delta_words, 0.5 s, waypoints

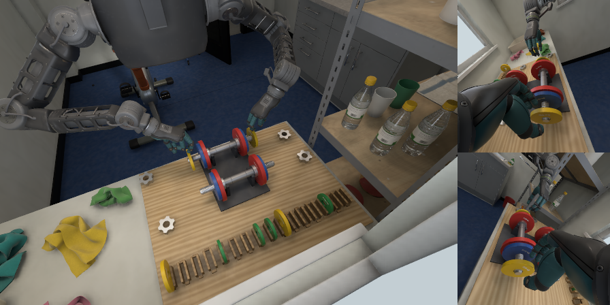R -224 628 543, 10 99 -7, 99 -10 4, 41, tips 15 19 124, 24 75 125, 6 75 126, -10 41 63. L 76 625 664, -8 99 9, 71 0 70, 41, tips 15 -19 124, 24 -75 125, 6 -75 125, -10 -40 64. Base. Camera 788, -5 77 64, 100 7 0

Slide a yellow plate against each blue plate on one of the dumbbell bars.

R left 23 down 34 near 9 tipaway 14 cw 49 tipright 3 open 1t500499500i500500500m500500500r500499503 L right 27 down 32 away 11 tipaway 16 ccw 48 tipleft 4 open 1t500500500i500500500m500500500r500500501 B500500500
